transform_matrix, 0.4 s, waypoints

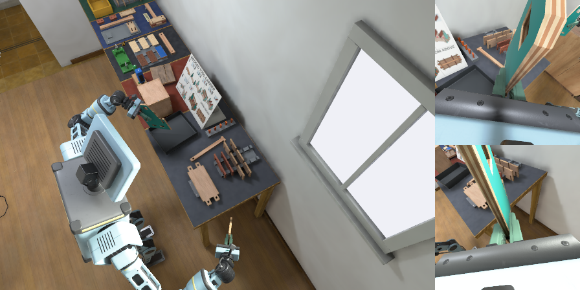R 502 -423 233, 51 69 -52, 80 -59 0, 9. L 423 367 339, 57 -67 -48, -76 -65 1, 9. Base. Camera 295 -685 1791, 23 43 -87, 88 -48 0
right matrix: 0.306 0.805 0.509 0.502 0.421 -0.594 0.686 -0.423 0.854 0.004 -0.521 0.233; gripper: 0.009
left matrix: 0.316 -0.757 0.571 0.423 -0.358 -0.653 -0.667 0.367 0.878 0.006 -0.478 0.339; gripper: 0.009
base: 0.000 0.000 0.000

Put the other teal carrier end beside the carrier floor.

right matrix: 0.305 0.805 0.510 0.502 0.420 -0.594 0.686 -0.423 0.855 0.005 -0.519 0.234; gripper: 0.000
left matrix: 0.550 -0.441 0.709 0.474 -0.263 -0.897 -0.354 0.262 0.792 0.008 -0.610 0.243; gripper: 0.000
